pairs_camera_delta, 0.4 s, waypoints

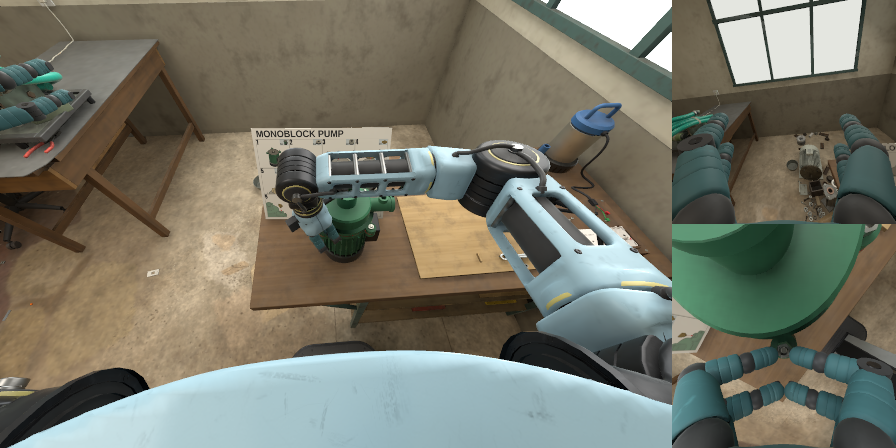R -43 25 551, 8 45 89, 59 70 -41, 9, tips 19 -12 109, 19 13 109, -19 8 107, -19 -8 107. L -456 -192 296, -12 -80 59, 98 -2 18, 112, tips 19 66 131, 19 -66 131, -19 -66 131, -19 66 131. Base. Camera 675, 0 -54 -84

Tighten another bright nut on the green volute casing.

R: position x=+12 y=+7 z=-4 rotation rx=-3.6 ry=-19.5 rz=-38.2 grip=-9 thumb thumb_x=+0 thumb_y=+5 thumb_z=+0 index index_x=+0 index_y=-5 index_z=+0 middle middle_x=+0 middle_y=-2 middle_z=+2 ring ring_x=+0 ring_y=+2 ring_z=+2 | L: position x=+0 y=+0 z=+0 index index_x=+0 index_y=+0 index_z=+0 middle middle_x=+0 middle_y=+0 middle_z=+0 | base forward=+0 left=+0 turn_left=+0.0
